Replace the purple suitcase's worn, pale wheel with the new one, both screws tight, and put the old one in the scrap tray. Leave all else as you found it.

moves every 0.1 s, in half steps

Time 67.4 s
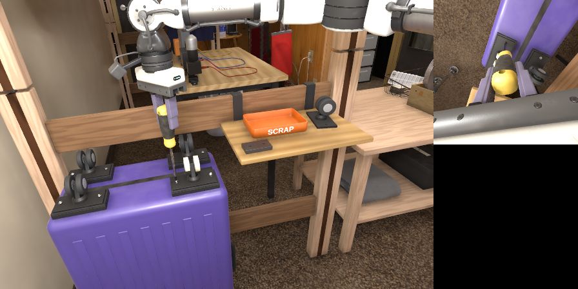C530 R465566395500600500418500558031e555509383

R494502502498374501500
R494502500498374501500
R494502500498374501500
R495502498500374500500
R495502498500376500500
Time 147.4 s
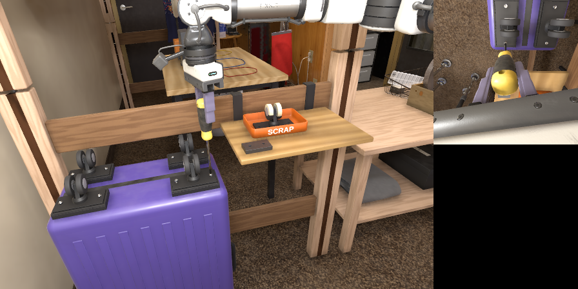C530 R487566399500600500456500590032e578512395

R497500503500376500500
R494500502500374500500
R494500502500374500500
R494500502498374501500
R496500499498382501500
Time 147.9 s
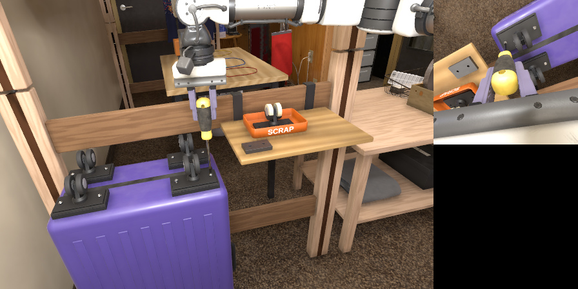C530 R486566400500600500400500491032e576513395

R497506499500422500500
R499510498
hold
R500504500500500500500
hold
hold
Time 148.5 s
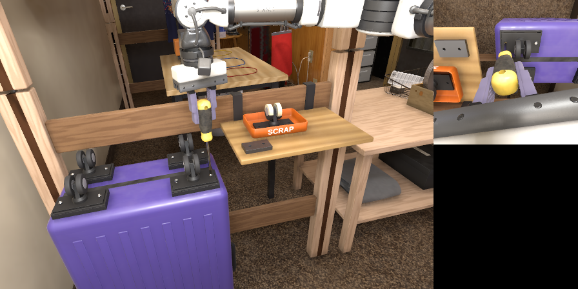C530 R486567400500600500409500458032e576514395

R501504502500550500500e498506501
R503504501500598500500
R504504501502624499500
R506504498502626499500
R506504498500628500500
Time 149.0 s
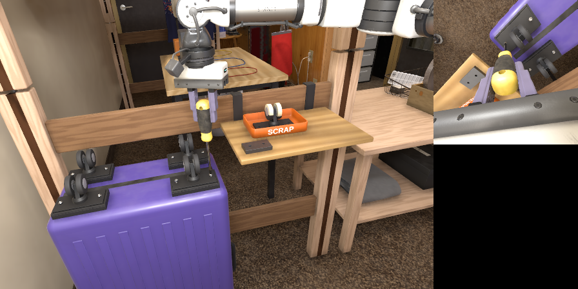C530 R486567400500600500409500541032e577514395

R506504498500628500500
R505504496500628500500e505502502
R502504495502628499500
R502504495502628499500
R501504496500626500500
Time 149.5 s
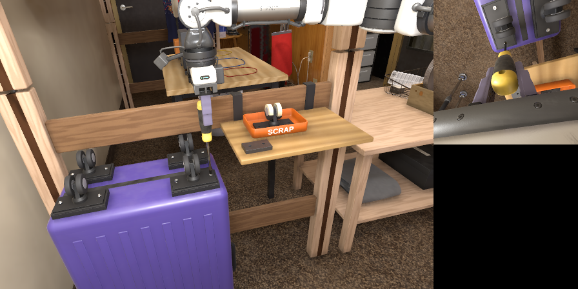C530 R487567399500600500485500599032e578513395

R501504496500626500500
R498504494500628500500
R496504495502628499500
R496504495502628499500
R495504498500628500500e497502499
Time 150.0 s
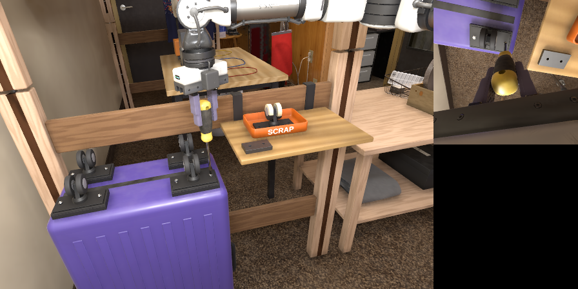C530 R486567398500600500587500549032e577511395

R496504499500628500500
R494504500500628500500
R494504500502628499500
R494504502502626499500
R495504504502626499500
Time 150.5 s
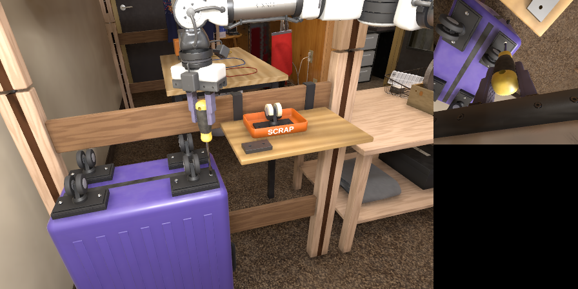C530 R485567398500600500583500445032e576509394

R498504505500628500500
R498504505502620499500
R499500503500580500500
R500496500500526500500
R502494499500458500500
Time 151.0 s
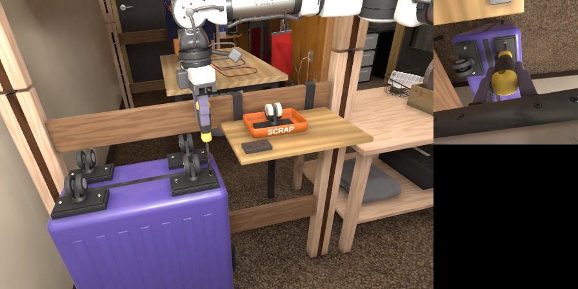C530 R485567398500600500534500406032e575507394

R503492497500406500500
R503496497498380501500e501516504
R503498497498376501500
R505500496500376500500
R506500498500374500500
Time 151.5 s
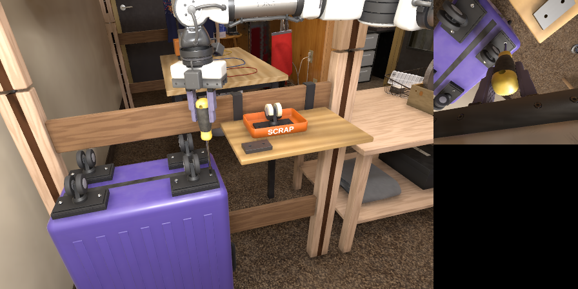C530 R486566398500600500596500471032e576510394

R506500498500374500500
R504500501498374501500
R505500502498374501500
R506498504500374500500
R504498505500376500500
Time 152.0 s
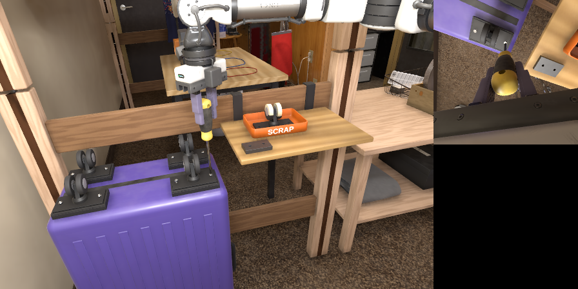C530 R487566398500600500560500580032e578511395

R502498506500376500500
R500500506498374501500
R499500504498374501500
R499500504498374501500
R499500504500374500500
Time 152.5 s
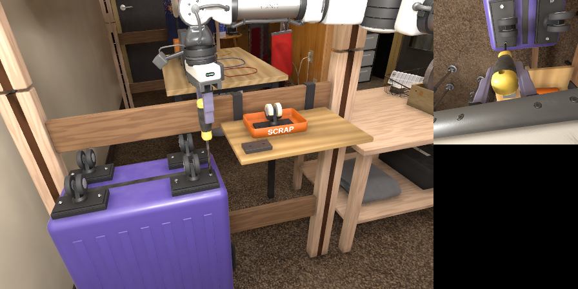C530 R487566399500600500456500590032e578512395

R498500505500374500500
R495500504500374500500
R495500504500374500500
R494500502500374500500
R496498499497374499500e495508498
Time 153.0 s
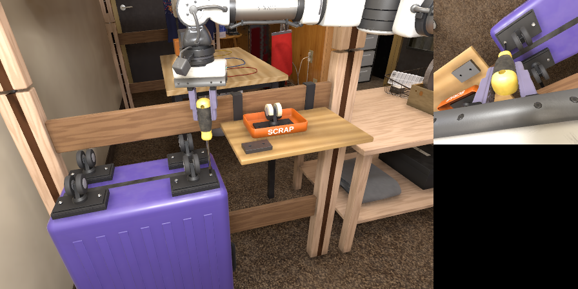C530 R486566400500600500400500501032e577513395

R495500498497382499500
R496506499500424500500
R497510499500470500500
R500508500500494500500
hold
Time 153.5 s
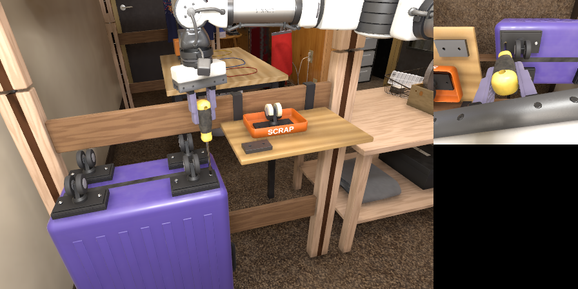C530 R485567400500600500410500457032e576515395

R500504500
hold
R500504500500510500500
R503504501500550500500
R504504501500594500500
R506504500502620499500
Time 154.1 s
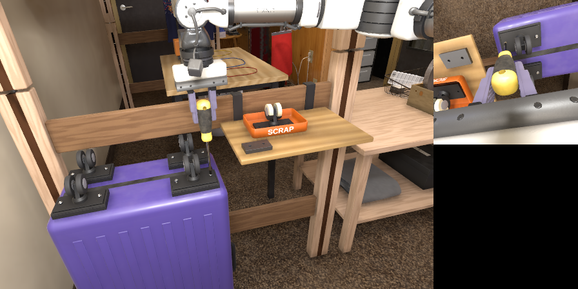C530 R486567400500600500401500487032e576515395

R506504498502628499500
R506504498500628500500e503506503
R506504498500628500500
R505504496500628500500
R502504495502628499500
